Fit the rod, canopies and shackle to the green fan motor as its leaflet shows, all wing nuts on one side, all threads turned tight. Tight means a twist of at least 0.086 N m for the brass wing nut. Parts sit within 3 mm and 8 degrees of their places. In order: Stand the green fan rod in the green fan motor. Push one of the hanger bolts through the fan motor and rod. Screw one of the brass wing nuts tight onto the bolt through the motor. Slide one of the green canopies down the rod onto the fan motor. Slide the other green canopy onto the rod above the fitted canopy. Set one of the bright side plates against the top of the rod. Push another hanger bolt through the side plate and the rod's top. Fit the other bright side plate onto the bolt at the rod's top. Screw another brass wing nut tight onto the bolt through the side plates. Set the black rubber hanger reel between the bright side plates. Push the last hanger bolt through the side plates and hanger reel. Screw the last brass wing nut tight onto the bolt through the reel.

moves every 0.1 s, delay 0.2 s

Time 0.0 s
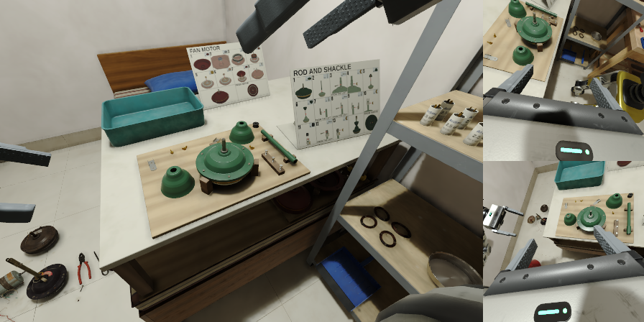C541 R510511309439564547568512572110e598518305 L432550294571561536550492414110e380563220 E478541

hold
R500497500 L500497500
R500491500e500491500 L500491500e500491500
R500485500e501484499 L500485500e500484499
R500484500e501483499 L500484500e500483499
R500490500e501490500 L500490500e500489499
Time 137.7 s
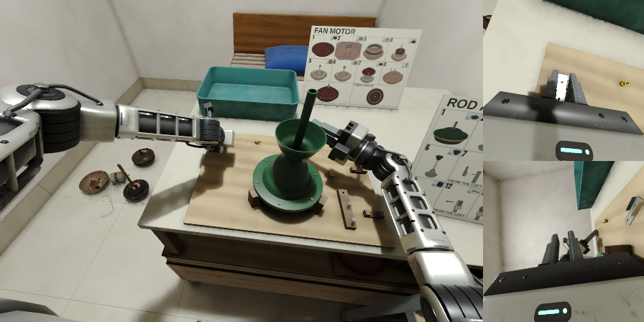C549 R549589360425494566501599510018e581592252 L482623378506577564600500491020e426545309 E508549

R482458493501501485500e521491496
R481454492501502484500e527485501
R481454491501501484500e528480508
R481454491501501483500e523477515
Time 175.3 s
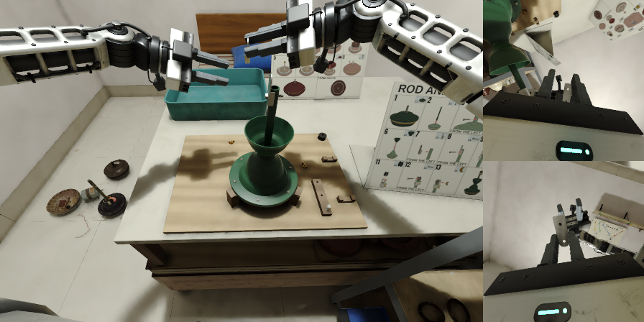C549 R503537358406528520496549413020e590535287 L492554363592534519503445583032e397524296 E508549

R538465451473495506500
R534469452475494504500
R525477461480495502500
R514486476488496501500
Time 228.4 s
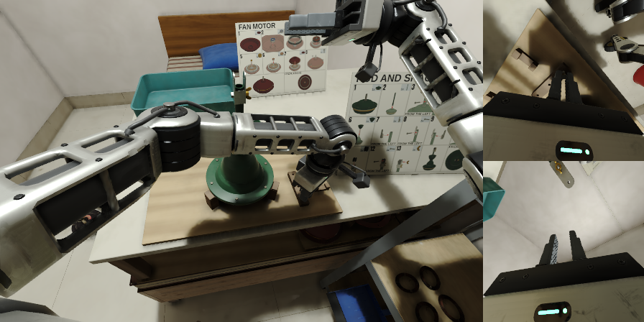C549 R520526351400502498501451413024e588550285 L543616318499600500425500434009e473550304 E508549

L482468483495492488500
L479469481494492485500
L479470480495492485500
L479471481495491485500
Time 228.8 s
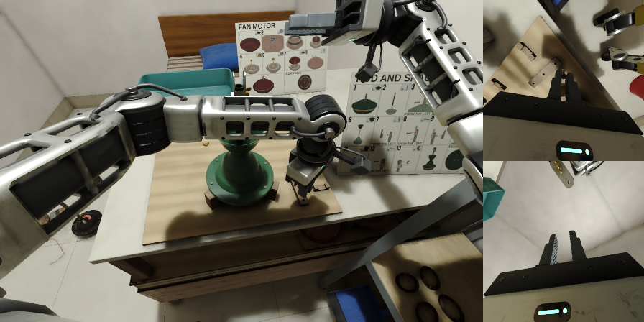C549 R520526351400502498501451413024e588550285 L537603313513599497430507429009e461547309 E508549

L479471483494491485500
L479471486494492484500
L480471489494492484500
L481471494494493485500
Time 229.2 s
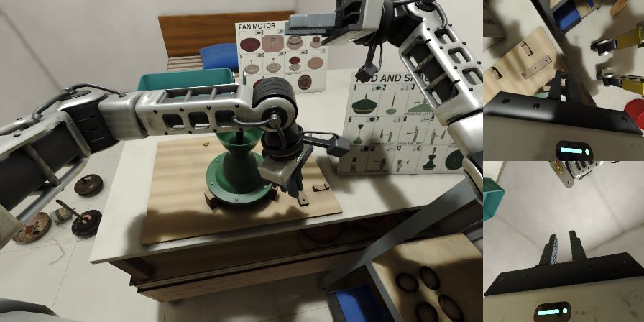C549 R520526351400502498501451413024e588550285 L527589305539592492444517419009e434548310 E508549

L481471497493494485500
L481471502493494484500
L481472505493494484500
L482472508493494484500
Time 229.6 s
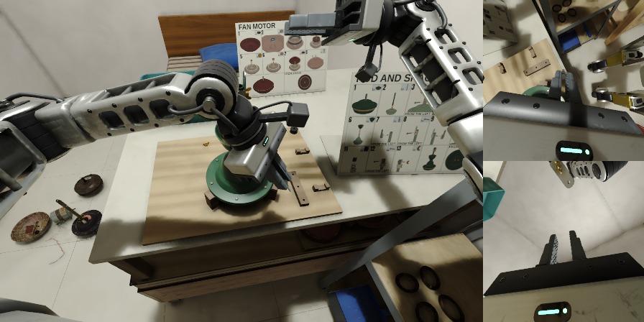C549 R520526351400502498501451413024e588550285 L520577303557581489456520413009e420549306 E508549

L482472511493494484500
L482472514493494484500
L482471515493495484500
L482471515493495484500
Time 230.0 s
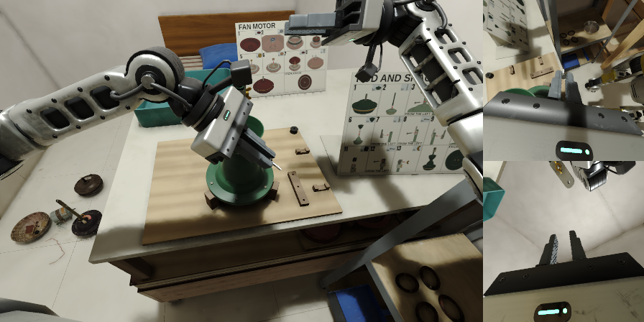C549 R520526351400502498501451413024e588550285 L512565307576564488469519407009e405551298 E508549

L483474514494495485500
L489484509496497491500
L496494503499499497500
hold
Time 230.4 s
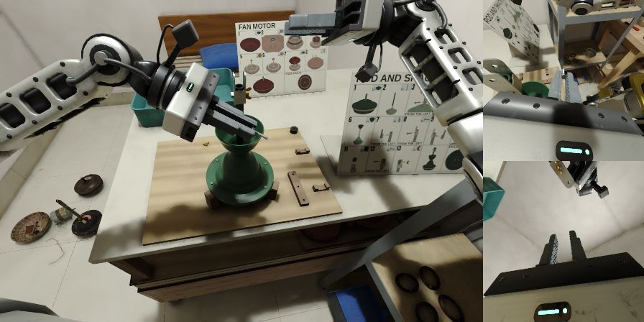C549 R520526351400502498501451413024e588550285 L504554313589545489480516403009e395552289 E508549

hold
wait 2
L501501499
hold
hold
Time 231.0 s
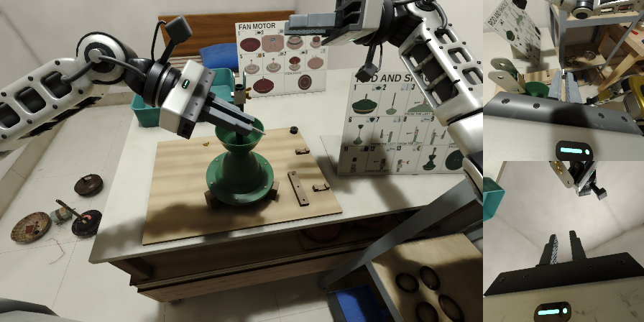C549 R520526351400502498501451413024e588550285 L504553313589544489481516403009e394552288 E508549

hold
B500500505
B500500518
B500500533
R498500500 L498500500 B500500539
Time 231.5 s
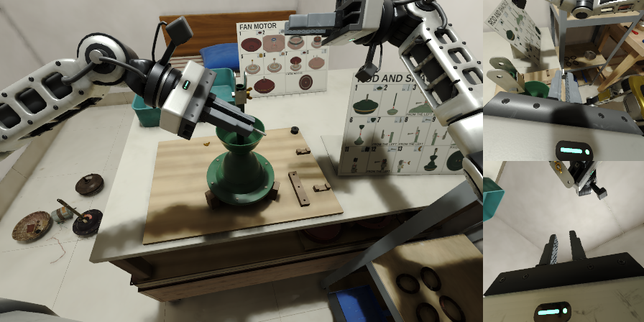C549 R520526351400502498501451413024e588550285 L504553313589544489480516403009e394552288 E508549

B500500531
hold
R502500500 L502500500
hold
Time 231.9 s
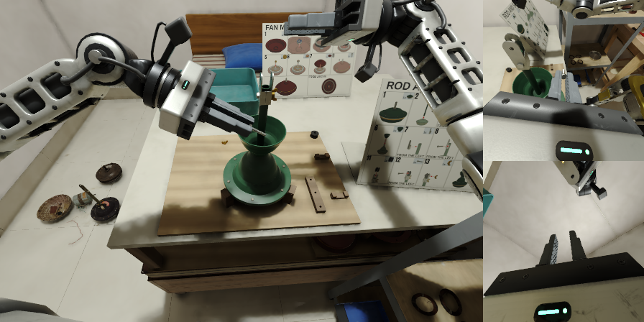C549 R520526351400502498501451413024e588550285 L504553313589544489481516403009e394552288 E508549

hold
hold
R504509502505497495522 L496494508502498494500
R508519504510493491500 L492488517504497487500
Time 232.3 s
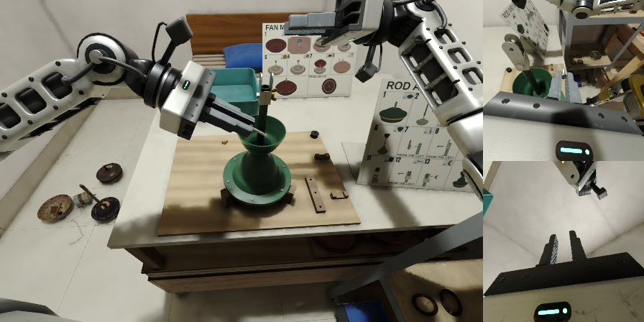C549 R520526351400502498501451413024e588550285 L504553313589544489480516403009e394552288 E508549

R508522505512491489500 L489486522505496484500
R508523505512491489500 L489486522505495484500
R510522505512492489500 L489486520505495484500
R510522504512492488500 L489486520505495484500
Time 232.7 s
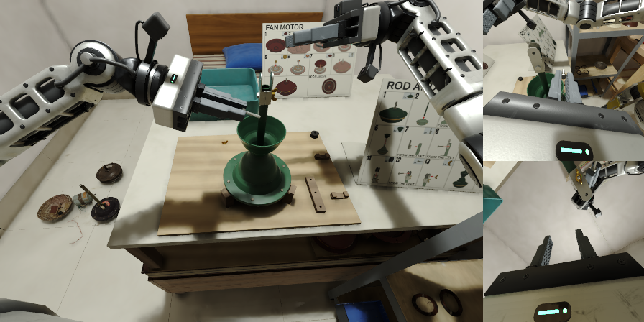C549 R524535353402517488505465407046e583543289 L500548321597525497490525404009e391556283 E508549

R509522503512492488500 L489486520505496485500
R509523501512492489500 L490487519505496486500
R510523499512491489500 L494492512503497491500
R509523497512491488500
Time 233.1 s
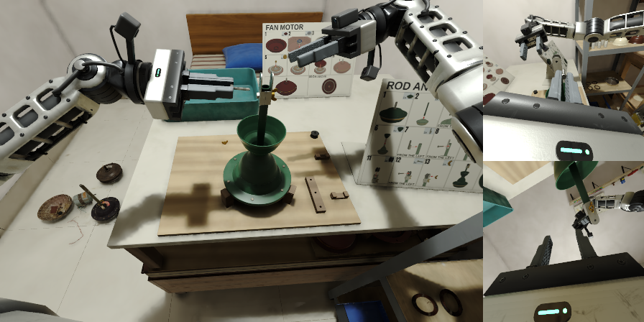C549 R527543354408534482511478403046e578537292 L496543329600506503501533405009e392561279 E508549

R509522497512492488500 L500499500
R510522499512492489500
R511522501512492489500 L500500500
R510522502512492489500
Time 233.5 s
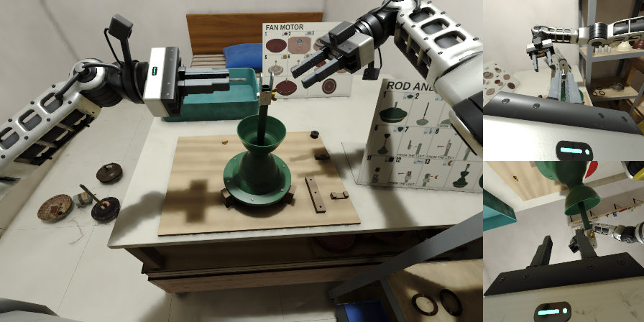C549 R531553353418552478521493403046e576534293 L495541331600500506505534406009e393564278 E508549

R511522504512491489500
R512522505512491489500
R511521507512492489500
R512522508512492489500
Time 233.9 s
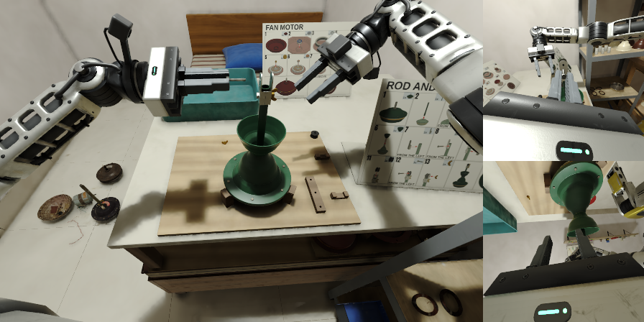C549 R536562354430568479534506406046e575533294 L495541331600500505505534406009e393564278 E508549

R512521509513492488500
R512521511513492488500
R512521512512492489500
R511520513512492489500
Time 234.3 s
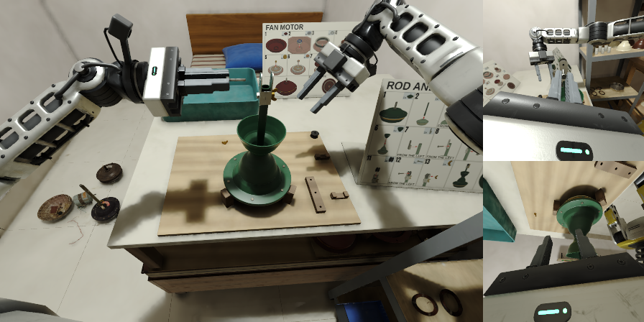C549 R542573358448584487549517414046e575533294 L495541331600500505505534406009e393564278 E508549

R512520514512492489500
R513520515512492489500
R512521517512491489500
R512520517512492489500
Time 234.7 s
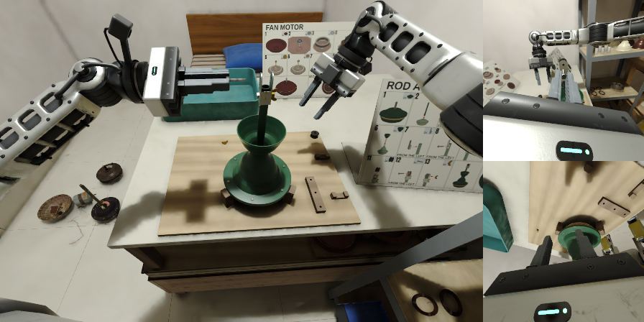C549 R546580363461592495560522423046e574533294 L495541331600500505505534406009e393564278 E508549

R512520515512492489500
R512519513512492489500
R512519512512492489500
R512519510513492489500
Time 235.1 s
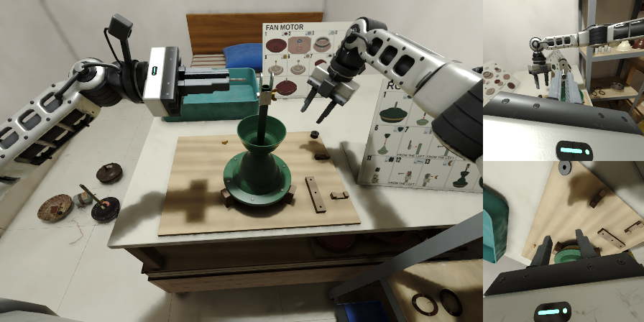C549 R552589370477597508573523436046e573535294 L495541331600500505505534406009e393564278 E508549

R511519509513492489500
R511519509512492489500
R511519510512492489500
R511518509512492489500
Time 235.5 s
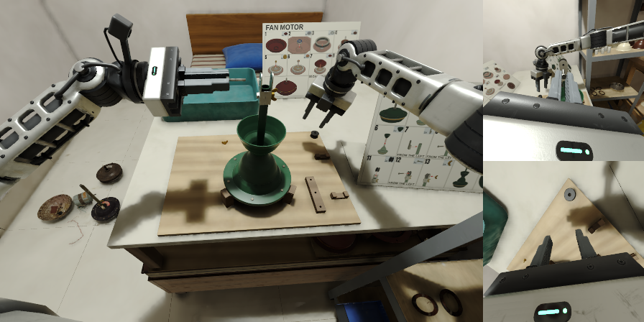C549 R557598374491597524584520449046e579540292 L495541331600500505505534406009e393564278 E508549

R511518509512492489500
R511517509512491489500
R510518509512491489500
R510517510512492489500
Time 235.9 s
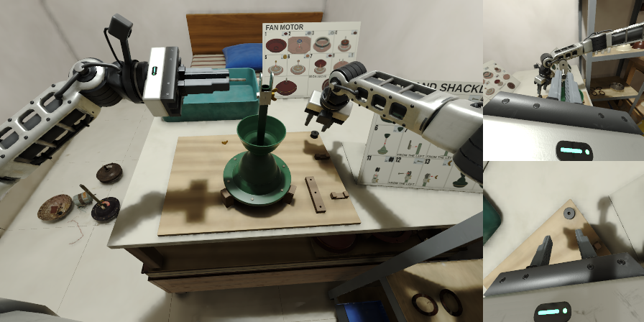C549 R561605378503591540592513463046e583544289 L495541331600500505505534406009e393564278 E508549

R510517509512492489500
R509516508511492490500
R506510505507495494500
hold
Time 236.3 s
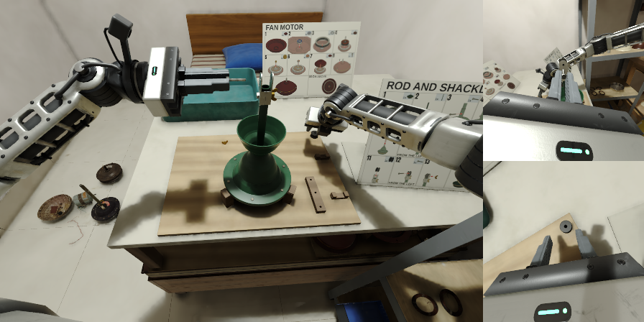C549 R566613382511582557597502477046e586548287 L495541331600500505505534406009e393564278 E508549

hold
hold
R502510508
R503520516
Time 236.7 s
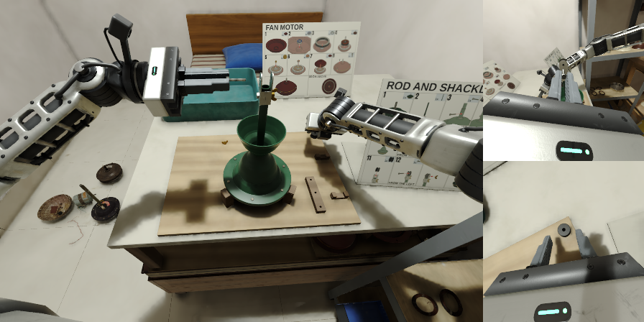C549 R567615383512579560598500480046e586550286 L495541331600500505505534406009e393564278 E508549

R502521515
R502515511
R502508506
hold
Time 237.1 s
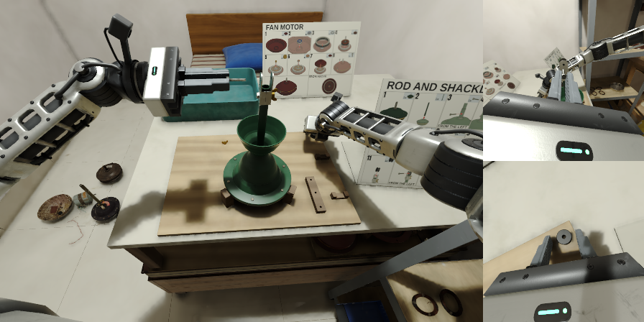C549 R568621388512579560598500480046e577553288 L495541331600500505505534406009e393564278 E508549

hold
hold
R500500500501500500460
R500500500501500500460
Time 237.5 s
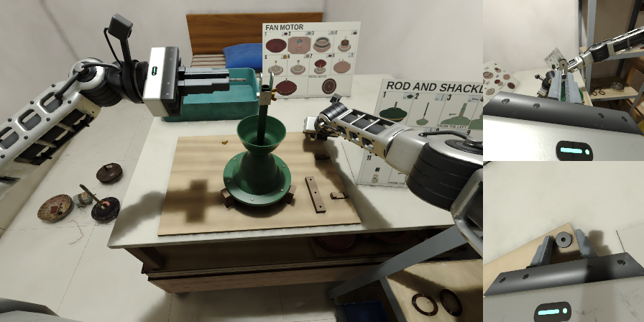C549 R568623389512579560598500480046e573554289 L495541331600500505505534406009e393564278 E508549

R500500500500500500471
hold
R499493500 L501500500
R499479500 L502500500
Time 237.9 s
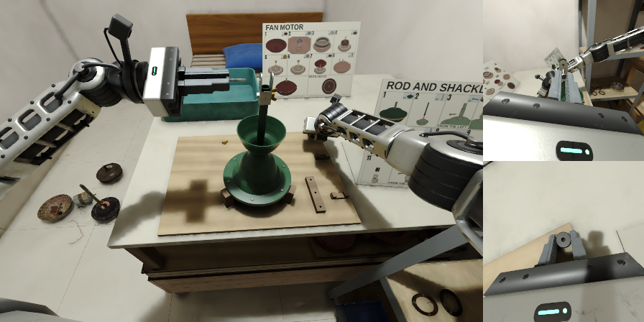C549 R568623389512579560598500480026e574554289 L495541331600500505505534406009e393564278 E508549

R497465496498502502500 L504500500
R491458490495506506500 L508500500
R485455485492509510500 L508500500
R483454483490511511500 L504500500
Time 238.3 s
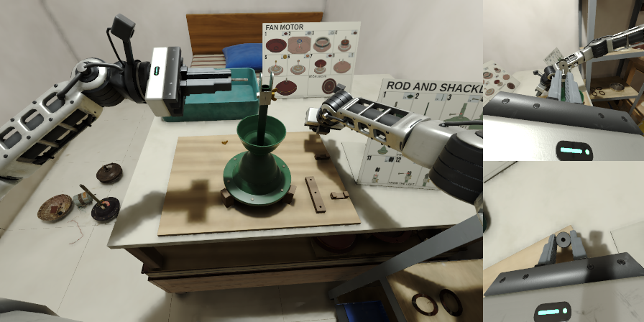C549 R567612388512580559597502478026e579550289 L496541331600500505505534406009e393564279 E508549

R482454481490511511500
R481455481490511511500
R481455481490512512500
R480455482489512512500
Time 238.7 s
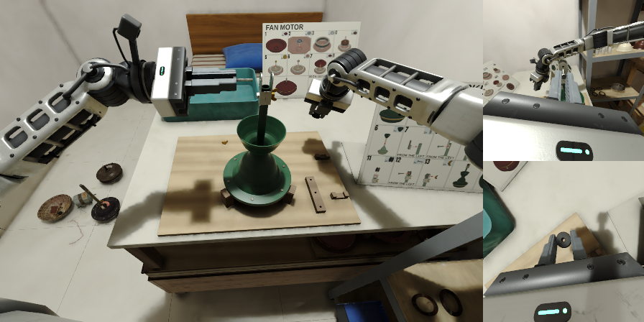C549 R560593381507588546592513462026e585540289 L498541331600500505505534406009e394565280 E508549

R480456481489511511500
R480457481490511511500
R480459481490511512500
R480461481490511512500
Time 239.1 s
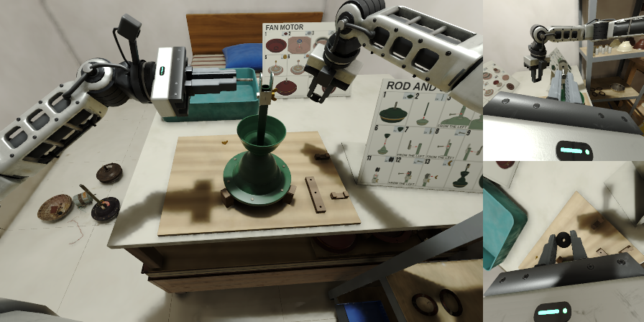C549 R550571372497595531579521442026e584529291 L498541331600500505505534406009e394565280 E508549

R480464480490511511500
R480467480490511511500
R479469480490511511500
R479471480490511511500
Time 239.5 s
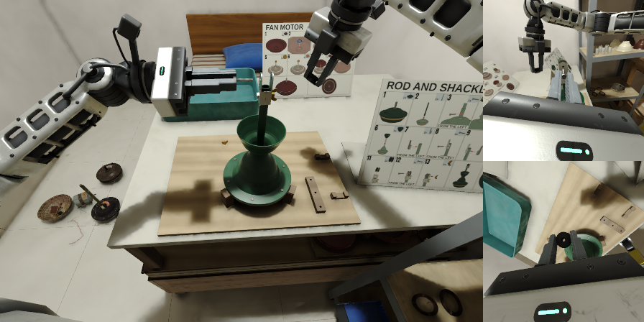C549 R543557364486597520566524429026e582524291 L498541331600500505505534406009e394565280 E508549

R479474479490511511500
R479477479490511512500
R479480478490511512500
R479483478490510511500
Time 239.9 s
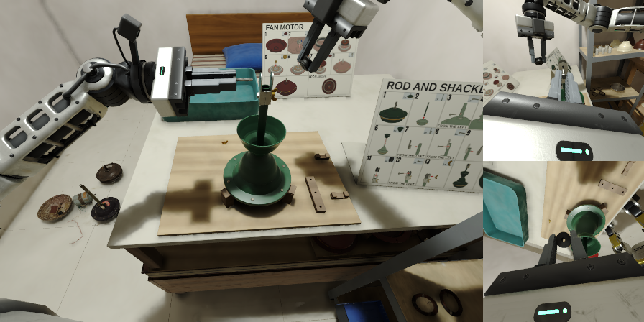C549 R533545355472596509549523416026e581519291 L498541331600500505505534406009e394565280 E508549

R478486478490510511500
R478487477490511512500
R478488477490511512500
R479488478490511511500
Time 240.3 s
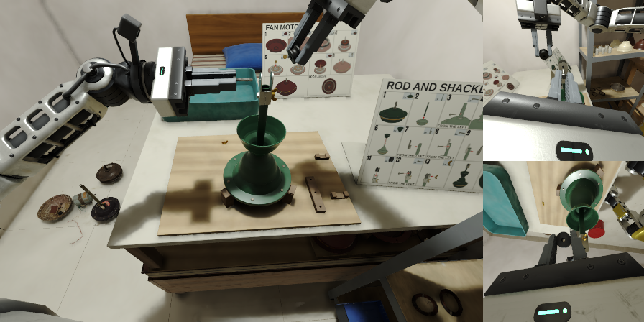C549 R524538346457590501532516407026e582520291 L498541331600500505505534406009e394565280 E508549

R478489478490511511500
R478490478490511512500
R482497482492509510500
R489508489495505506500
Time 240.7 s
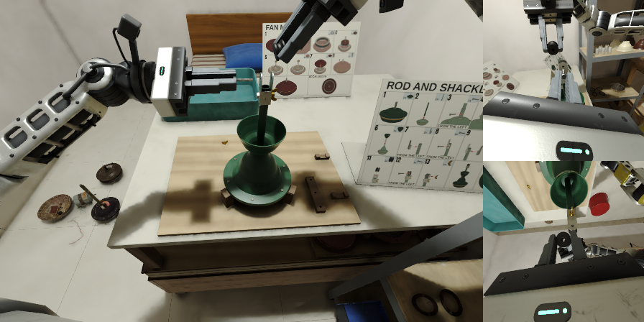C549 R513532335440580497511505401026e587525289 L498541331600500505505534406009e394565280 E508549

R494512495497502503500
R498508498
hold
R500500500
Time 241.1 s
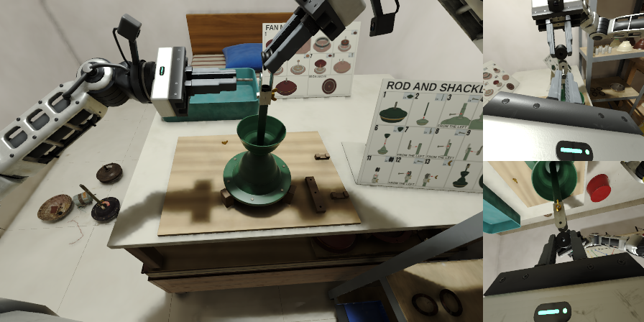C549 R510535332435576496506500400026e589529288 L498541331600500505505534406009e394565280 E508549

hold
hold
R499501500500500499500
R499502500
R499502500500501499500
